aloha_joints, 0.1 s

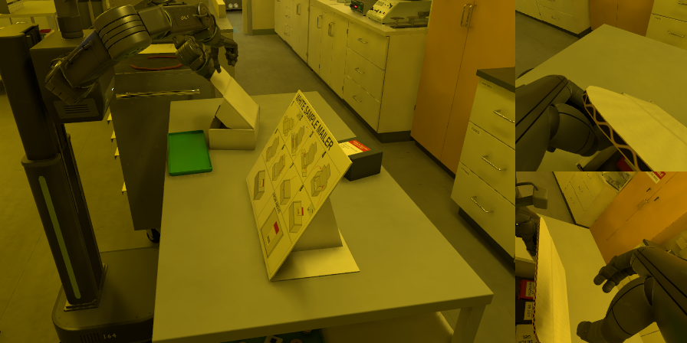R joints 132 43 -115 114 99 -41 30, 497 -61 273, 10 12 -99, 72 67 16, 44, tips 13 11 104, 20 68 105, 5 68 106, -9 34 55, -18 33 50. L joints 119 37 -127 126 54 -70 169, 520 126 123, 41 -44 -80, -55 -82 17, 0, tips 13 -31 105, 20 -45 106, 5 -43 104, -9 -36 47, -18 -35 43. Torso joints 695. Base. Camera 404 -1365 621, 12 86 -49, 99 -15 -2
[2.084, 0.650, -2.225, 2.197, 0.934, -1.226, 2.949, 0.00, 0.013, -0.031, 0.105, 0.020, -0.045, 0.106, 0.005, -0.043, 0.104, -0.009, -0.036, 0.047, -0.018, -0.035, 0.043, 2.312, 0.759, -2.010, 1.990, 1.736, -0.720, 0.515, 0.55, 0.013, 0.011, 0.104, 0.020, 0.068, 0.105, 0.005, 0.068, 0.106, -0.009, 0.034, 0.055, -0.018, 0.033, 0.050, 0.695, 0.000, 0.000, 0.000]

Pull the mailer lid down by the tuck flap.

[2.083, 0.652, -2.225, 2.196, 0.933, -1.222, 2.946, 0.00, 0.013, -0.044, 0.100, 0.017, -0.033, 0.102, 0.005, -0.042, 0.104, -0.009, -0.036, 0.047, -0.018, -0.035, 0.043, 2.261, 0.693, -1.936, 1.931, 1.843, -0.771, 0.271, 0.54, 0.013, 0.011, 0.104, 0.020, 0.069, 0.105, 0.005, 0.068, 0.106, -0.009, 0.034, 0.055, -0.018, 0.033, 0.050, 0.695, 0.000, 0.000, 0.000]
